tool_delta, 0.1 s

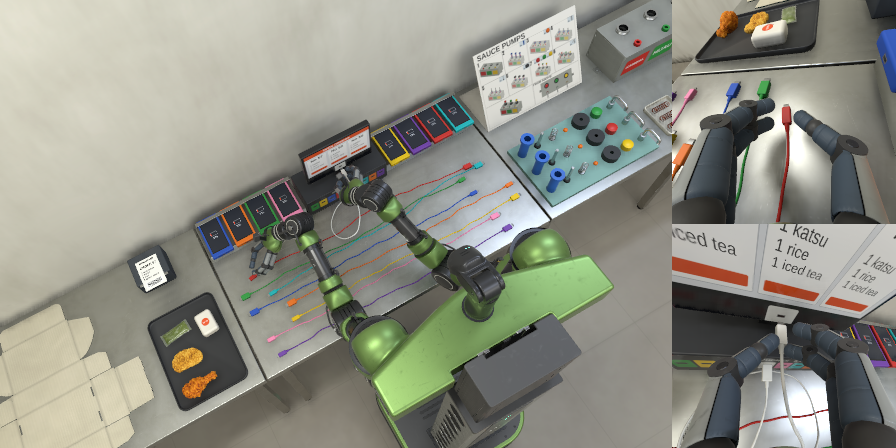R -132 1688 989, -20 50 84, 82 -39 43, 9, tips 0 -14 146, 12 18 146, -12 6 142. L -449 1806 715, -57 52 -64, -56 31 76, 20, tips 0 19 145, 12 -18 147, -12 -18 146. Base. Camera 2608, -9 90 43, 100 10 0

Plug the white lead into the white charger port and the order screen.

R504501506501500499491t500513495i500500500m500473480 L500500500t500500500i500500500m500500500
